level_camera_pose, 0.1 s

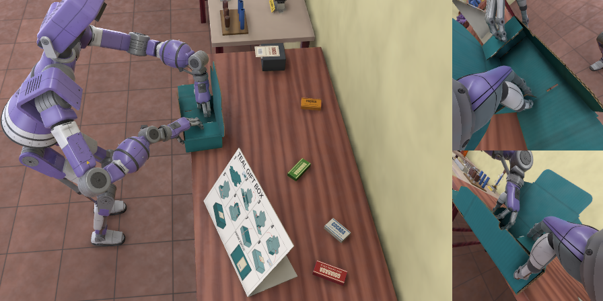R -180 1550 1311, 41 88 24, 68 -47 56, 84, tips 15 -2 124, 21 97 125, 4 97 125, -13 97 122. L -143 1589 1510, -1 97 26, -16 -25 95, 24, tips 14 -42 124, 22 -55 124, 2 -106 124, -13 -107 121. Base. Camera 2399, -1 79 62, 100 2 0
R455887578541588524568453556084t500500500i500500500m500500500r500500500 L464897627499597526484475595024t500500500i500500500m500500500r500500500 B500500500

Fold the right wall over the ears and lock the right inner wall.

R455889577540589522567455559080t500503500m501499500 L464900628497596529485471595009t498482492i499509497m502501502
